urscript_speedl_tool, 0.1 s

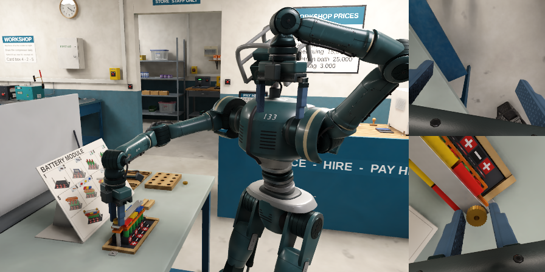R -284 508 919, -1 100 0, 77 1 -64, 33. L 188 116 760, 0 100 0, 63 0 -78, 110. Base. Camera 610, 0 23 97, 100 -1 0

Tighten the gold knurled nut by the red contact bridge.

speedl(in_tool([0.000, 0.000, 0.000, -0.01, -0.01, -0.07]), a=5) # right
rq_move(255) # right
speedl(in_tool([0.000, 0.000, 0.000, 0.00, 0.00, 0.00]), a=5) # left
rq_move(0) # left
set_base([0.000, 0.000, 0.00])
